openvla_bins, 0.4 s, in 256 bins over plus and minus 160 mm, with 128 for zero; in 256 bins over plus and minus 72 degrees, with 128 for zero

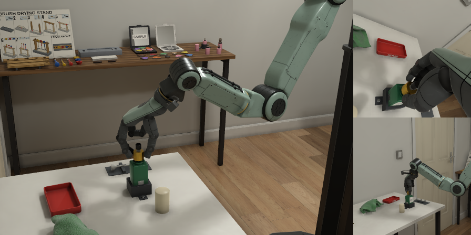R -108 96 1264, -2 93 35, -98 -9 17, 31, tips 19 31 149, 31 81 150, 8 81 150, -13 48 79. Camera 685, 2 -93 -37

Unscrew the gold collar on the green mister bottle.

128 127 128 127 187 151 68 128 128 128 128 128 128 128 128 128 128 128 128
